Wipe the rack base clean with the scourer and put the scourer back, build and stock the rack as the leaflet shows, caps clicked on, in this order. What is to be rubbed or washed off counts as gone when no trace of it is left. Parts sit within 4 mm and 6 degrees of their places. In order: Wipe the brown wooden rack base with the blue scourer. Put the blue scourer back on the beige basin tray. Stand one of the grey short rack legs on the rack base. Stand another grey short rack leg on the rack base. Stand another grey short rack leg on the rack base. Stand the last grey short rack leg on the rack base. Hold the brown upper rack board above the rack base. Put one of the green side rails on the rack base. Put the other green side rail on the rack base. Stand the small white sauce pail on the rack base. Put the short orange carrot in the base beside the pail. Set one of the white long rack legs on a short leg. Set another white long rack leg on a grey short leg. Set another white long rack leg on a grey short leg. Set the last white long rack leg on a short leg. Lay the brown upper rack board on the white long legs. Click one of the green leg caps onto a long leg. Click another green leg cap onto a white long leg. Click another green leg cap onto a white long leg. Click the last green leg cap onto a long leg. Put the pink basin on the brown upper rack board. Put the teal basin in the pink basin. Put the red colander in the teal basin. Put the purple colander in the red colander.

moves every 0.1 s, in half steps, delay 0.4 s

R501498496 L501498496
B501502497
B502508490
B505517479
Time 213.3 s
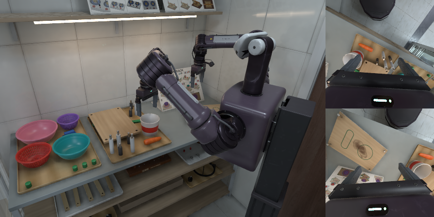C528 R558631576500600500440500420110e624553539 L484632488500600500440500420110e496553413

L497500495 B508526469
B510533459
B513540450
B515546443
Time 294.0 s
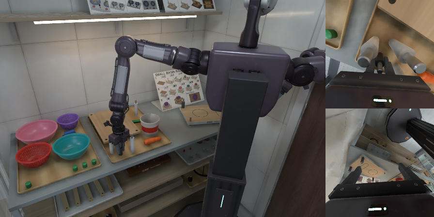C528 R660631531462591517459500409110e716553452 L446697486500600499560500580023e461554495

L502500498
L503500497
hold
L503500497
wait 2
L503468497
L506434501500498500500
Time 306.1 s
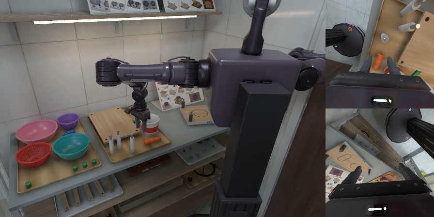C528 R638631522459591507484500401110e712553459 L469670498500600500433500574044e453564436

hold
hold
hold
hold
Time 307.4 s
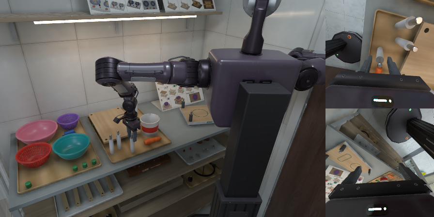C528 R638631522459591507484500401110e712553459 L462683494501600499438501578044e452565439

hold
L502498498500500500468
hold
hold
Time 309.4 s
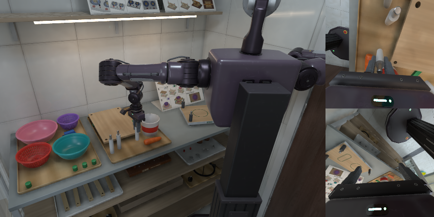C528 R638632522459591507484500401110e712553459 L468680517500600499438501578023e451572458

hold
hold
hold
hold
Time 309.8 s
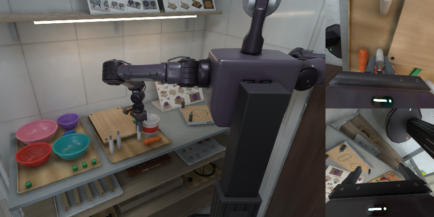C528 R638631522459591507484500401110e712553459 L468684521500600499438501578023e452574462

hold
L502496498
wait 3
L502500498
L502506498
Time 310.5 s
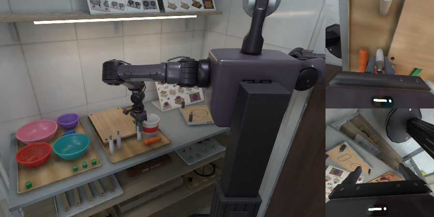C528 R638631522459591507484500401110e712553459 L469684521500600499438501578023e452574462

L502510498
L500510498
L500508498
L502508498
L502498498
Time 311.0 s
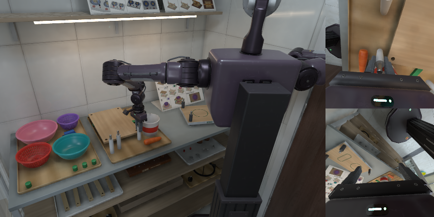C528 R638631522459591507484500401110e712553459 L469685521500600499438501578023e452574462

hold
hold
hold
hold
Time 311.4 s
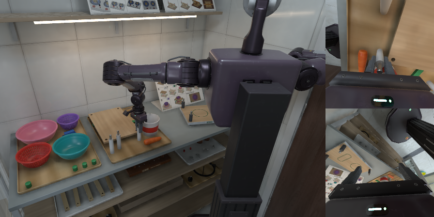C528 R638632522459591507484500401110e712553459 L469686521500600500438500579023e452574463

hold
L502498498500500500521
L500496498
hold
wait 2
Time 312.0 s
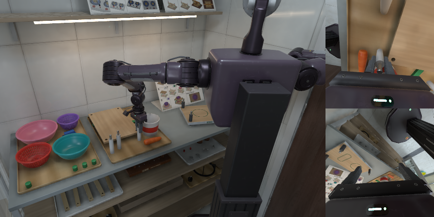C528 R638631522459591507484500401110e712553459 L469686521500600499438501578023e452574463

L502494498
L502470498502500502500
L502448498
L502460498
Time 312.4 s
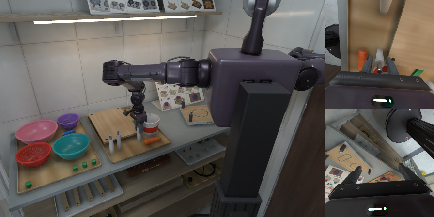C528 R638631522459591507484500401110e712553459 L468686521500600499438501578044e452574462

hold
hold
L500500500
Le500504498
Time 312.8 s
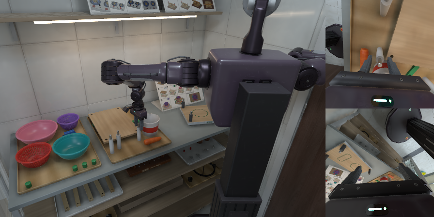C528 R638631522459591507484500401110e712553459 L469678521500600501438499578044e451572459

hold
Le502504498
hold
Le500506498
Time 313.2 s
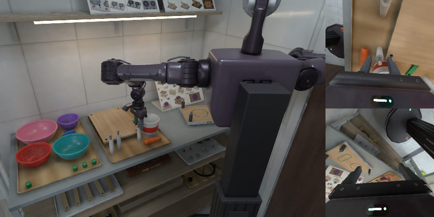C528 R638632522459591507484500401110e712553459 L469678522500600501438499578044e451572459

Le502508500
hold
Le502504502
Le502502502
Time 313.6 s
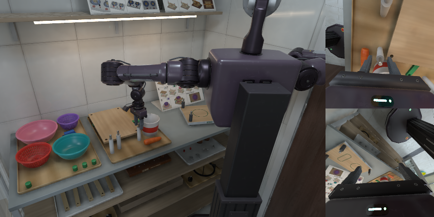C528 R638631522459591507484500401110e712553459 L469678521500600501438499578044e451573458

Le502504502
Le502506500
Le502506500
Le502506500
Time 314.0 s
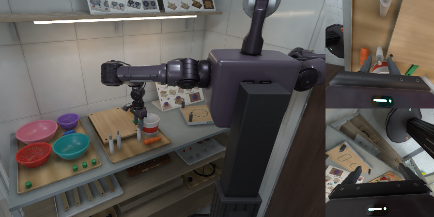C528 R638631522459591507484500401110e712553459 L469678521500600500438500578044e451574458

Re502500502 Le501530487
Le503538485
Le504544483
Le504542479
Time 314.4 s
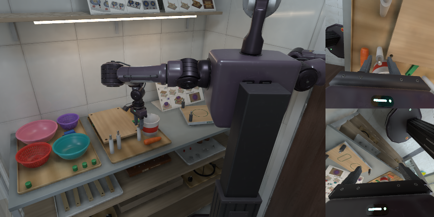C528 R638631522459591507484500401110e712553459 L469678521500600500438499578044e451574458

Le506544480
Le510554481
L500494498502500502531e512552481
L497480497507500505500e504520472
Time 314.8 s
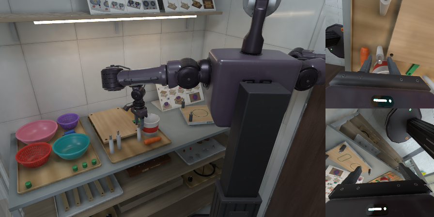C528 R638632522458591507484500401110e712553459 L469678521500600500438500579044e452580455

L493460497514502509500e501502459
L493452497521502514500
L489452496526502517500e516524431
L483454498529502520500e522528425
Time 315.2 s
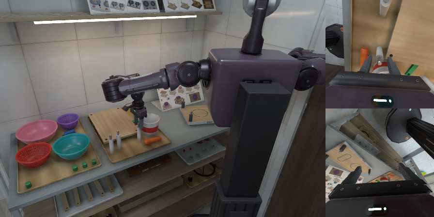C528 R638632522459591507484500401110e712553459 L468677521498600503438497578044e454588450

L481462498529502520500e530534424
L484470500529502518500e539536424
L485476499527502519500e547538424
L487480499527502519500e561546423
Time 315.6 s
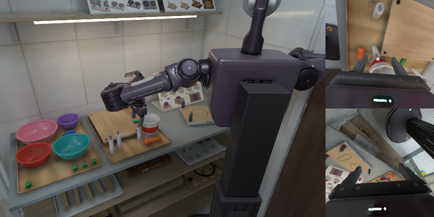C528 R638631522459591507484500401110e712553459 L465667521486597521441475577075e457593435

L487482499529504518500e582552416
L487482495527502519500e595546418
L489488494524502515500e590534433
L491496498521502512500e579526448
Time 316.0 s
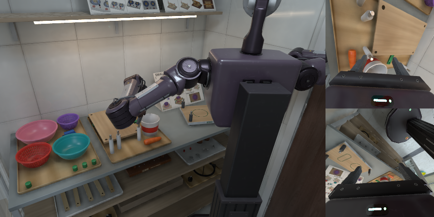C528 R638632522459591507484500401110e712553459 L462661521474588540448452570075e468602418

L492506500519502512500e575522459
L489514498519502514500e576520465
L489520496521502514500e578522473
L489526494524502515500e580526482
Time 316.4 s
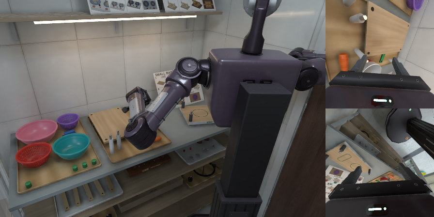C528 R638631522458591507484500401110e712553459 L459659520465576555455435561075e487610403

L489532494527502519500e577526489
L487536495531502520500e563522496
L485538495531502522500
L484538493531502522500
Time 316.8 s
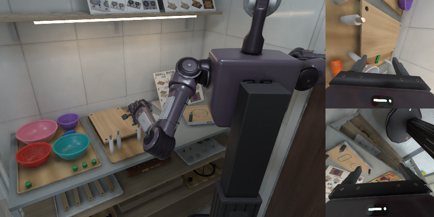C528 R638631522458591507484500401110e712553459 L457663519458562566464422551075e504615397

L486538493531504520500
L488538492531504520500
L488540490529502520500
L490542492524502517500
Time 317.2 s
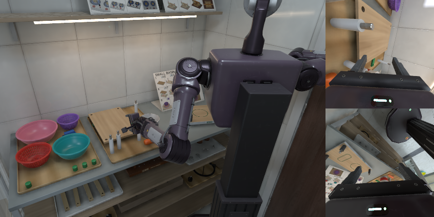C528 R638632522458591507484500401110e712553459 L453672518451538578478408532075e515620398

L495546495517502511500
L497544497
L500526498502500502500
hold
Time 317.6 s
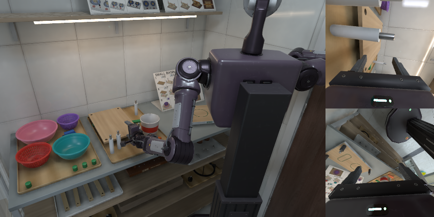C528 R638631522458591507484500401110e712553459 L451681517449514585493401512075e518626404

hold
hold
hold
L498500498
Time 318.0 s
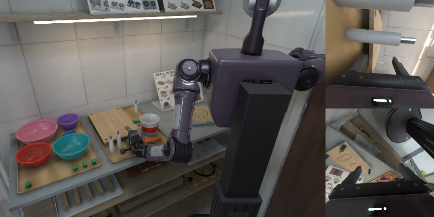C528 R638632522458591507484500401110e712553459 L451687517449509586496400508075e518629408

L496500499
L496500499
hold
hold
L490500512
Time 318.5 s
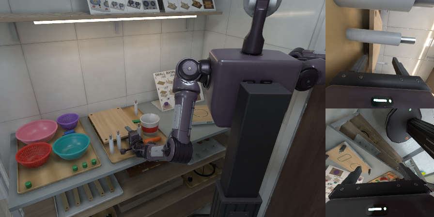C528 R638632522458591507484500401110e712553459 L450687517449509586495400508075e518629408

L482502529
L477504536
L477504536500500498500
L479504535
L479502533
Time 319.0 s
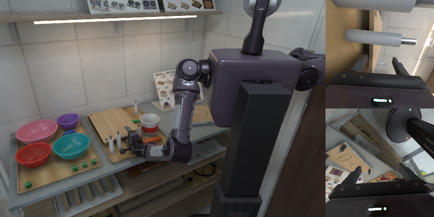C528 R638631522458591507484500401110e712553459 L449687519449509586496400508075e516631411

L480504531
L484504528
L489500517
hold
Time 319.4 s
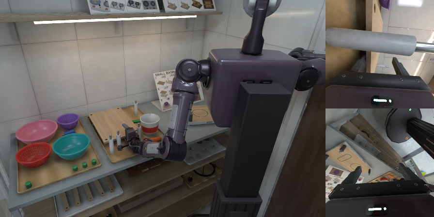C528 R638632522458591507484500401110e712553459 L444688527449510586495400508075e512634417

L500498498
L502498498500500500460
L500498498500500500460
L500500498502500500460
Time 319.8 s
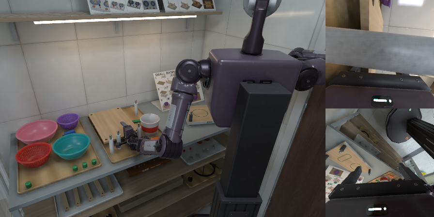C528 R638632522459591507484500401110e712553459 L441689532449510586495400508075e510635421

L500500498502500500460
L498498500500500500460
L498498498500500500460
hold
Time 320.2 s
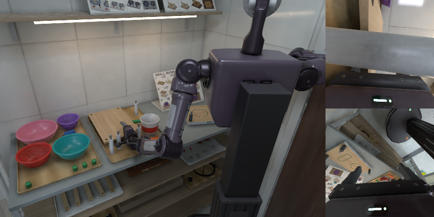C528 R638632522458591507484500401110e712553459 L441689532449510586495401508062e510635421

L500498498
hold
hold
hold
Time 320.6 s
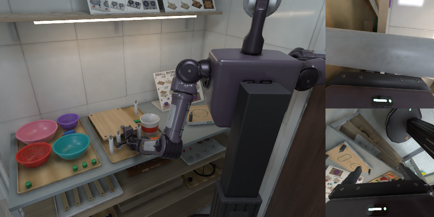C528 R638632522458591507484500401110e712553459 L441689532449509586495400508012e510635421

hold
L502496498
hold
L502498498
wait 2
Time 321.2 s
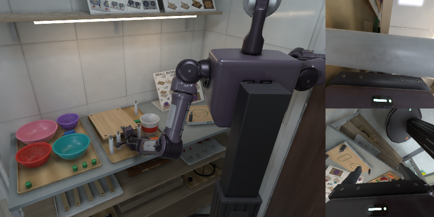C528 R638632522459591507484500401110e712553459 L441689532449510586495400508012e510635421

L503462497507500503500
L505428495514500507500
L501410496517500511500
R501498496500498502460 L505418497514502509500
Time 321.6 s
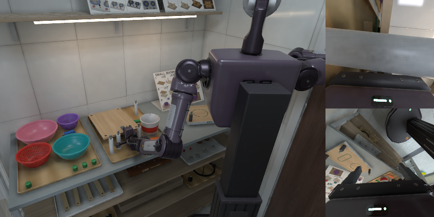C528 R638631522459591507484500401110e712553459 L441689532449510586495400508012e510635421

R497498503504494507460 L519418504510514506500
R494498510509488514460 L533418509507526505500
R488498513513482520500 L541422509507530505500
R487498515515478523460 L541426507507528505500
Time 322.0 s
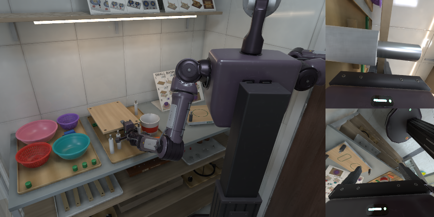C528 R638631522458591507484500401110e712554459 L442674531449504586497400503012e511632414

R485498518516476525460 L539436508507526505500
R488496519518478525472 L537444508507524503500e479478488
R486498519518478525500 L539448508507526503500
R488498519520480524500 L541450507507528503500
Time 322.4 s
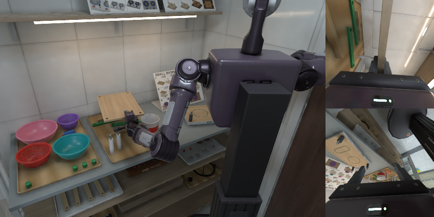C528 R635631525445583508497507400073e713555457 L450658534469503595498400503012e503623405

R487500517519482522500 L538466504506526501500
R489500515519482520500 L535478502506524501500
R487500517521482520500 L540486504506528501500
R488500519525484519500 L546488506506534501500
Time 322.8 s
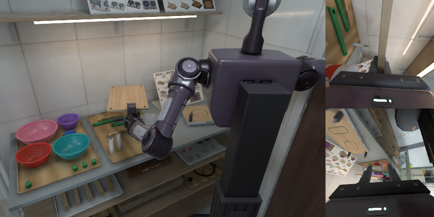C528 R632631530429570507511521403045e713559458 L459647536490503599499400503012e496616402

R488502519525484521500 L551488507506536501500
R487504517527484521500 L553490507506534501500
R487504515527486519500 L552492505506534501500
R488504513524488517500 L552492503506536499500
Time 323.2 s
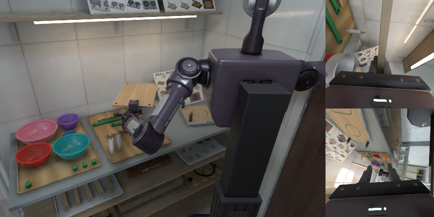C528 R629631534418557507519539410045e714569459 L468645538514502599499400502012e488611403

R488504513526488517500 L550492503506536499500
R487506513528486516500 L550492503506536499500
R487508515530486516500 L552492503506534499500
R487508513531488518500 L551492501503534497500
